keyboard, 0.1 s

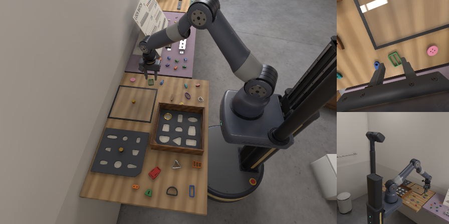R -94 818 800, 0 100 -1, -99 0 13, 44. Base. Camera 871, 1 83 56, 100 -1 0

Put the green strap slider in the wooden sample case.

> a1 f3 w2 q1
